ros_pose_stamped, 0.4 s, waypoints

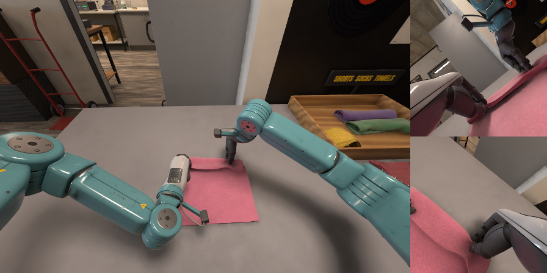R 549 -86 839, -29 9 -95, 96 1 -29, 2, tips 14 33 125, 20 50 125, 4 51 126. L 509 59 851, 67 -9 -74, -74 -1 -67, 0, tips 16 -38 125, 22 -49 125, 6 -50 126. Base. Head 0 43. Camera 185 0 1285, 73 0 -68, 0 -100 0
right_pose: {position: {x: 0.5494, y: -0.0857, z: 0.8389}, orientation: {x: -0.700, y: -0.698, z: 0.069, w: 0.136}}
right_gripper: {position: 0.0021}
right_thumb: {thumb_x: 0.0142, thumb_y: 0.0333, thumb_z: 0.1246}
right_index: {index_x: 0.0196, index_y: 0.0499, index_z: 0.1250}
right_middle: {middle_x: 0.0035, middle_y: 0.0508, middle_z: 0.1260}
left_pose: {position: {x: 0.5087, y: 0.0587, z: 0.8507}, orientation: {x: -0.652, y: 0.666, z: -0.285, w: 0.223}}
left_gripper: {position: 0.0000}
left_thumb: {thumb_x: 0.0163, thumb_y: -0.0377, thumb_z: 0.1253}
left_index: {index_x: 0.0219, index_y: -0.0489, index_z: 0.1252}
left_middle: {middle_x: 0.0057, middle_y: -0.0499, middle_z: 0.1262}
base: {forward: 0.0000, left: 0.0000, turn_left: 0.000}
head: {pan: 0.000, tilt: 0.749}

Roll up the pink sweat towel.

right_pose: {position: {x: 0.5494, y: -0.0858, z: 0.8381}, orientation: {x: -0.700, y: -0.698, z: 0.068, w: 0.135}}
right_gripper: {position: 0.0000}
right_thumb: {thumb_x: 0.0189, thumb_y: 0.0684, thumb_z: 0.1094}
right_index: {index_x: 0.0188, index_y: 0.0300, index_z: 0.1144}
right_middle: {middle_x: 0.0046, middle_y: 0.0372, middle_z: 0.1184}
left_pose: {position: {x: 0.5078, y: 0.0586, z: 0.8543}, orientation: {x: -0.653, y: 0.665, z: -0.285, w: 0.224}}
left_gripper: {position: 0.0192}
left_thumb: {thumb_x: 0.0149, thumb_y: -0.0289, thumb_z: 0.1238}
left_index: {index_x: 0.0222, index_y: -0.0657, index_z: 0.1255}
left_middle: {middle_x: 0.0036, middle_y: -0.0649, middle_z: 0.1247}
